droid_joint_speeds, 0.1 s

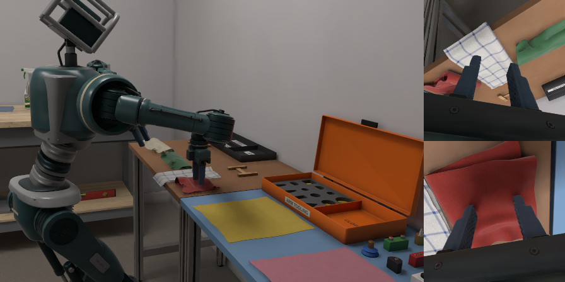R joints 77 45 -92 108 77 -82 -98, 424 -175 34, 0 1 -100, -31 -95 -1, 49. L joints 102 35 -104 140 65 -78 46, 345 72 142, 41 -13 -90, 83 47 30, 36. Torso joints 367. Base. Camera -537 -1320 526, 65 73 -23, 75 -66 3

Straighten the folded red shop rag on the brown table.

[-0.03, -0.02, -0.02, -0.03, -0.03, 0.03, 0.00, 0.55, 0.00, 0.00, 0.00, 0.00, 0.00, 0.00, 0.00, 0.68, 0.000, 0.000, 0.000, 0.00]
